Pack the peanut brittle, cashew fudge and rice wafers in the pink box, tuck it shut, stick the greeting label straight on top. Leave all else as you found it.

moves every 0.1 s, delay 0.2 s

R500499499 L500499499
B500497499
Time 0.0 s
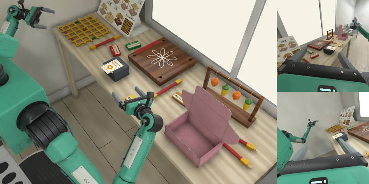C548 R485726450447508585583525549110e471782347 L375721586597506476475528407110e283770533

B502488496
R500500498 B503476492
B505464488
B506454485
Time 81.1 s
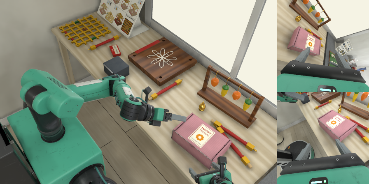C548 R562751369481564574597500524088e529714246 L541727411588545512544429445088e472750481

done
